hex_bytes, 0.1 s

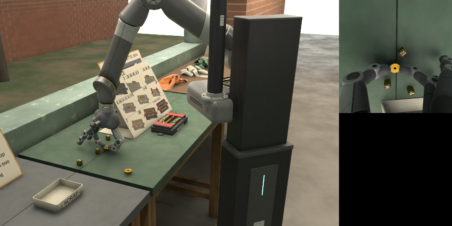R -263 649 1327, -7 100 3, -89 -8 45, 19, tips 0 -24 158, 30 115 165, 0 19 160, -30 114 165. Base. Camera 1462, 0 35 94, 100 0 0

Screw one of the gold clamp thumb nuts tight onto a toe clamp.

800800800800800800F84800800800800800800800800800800800800800800800
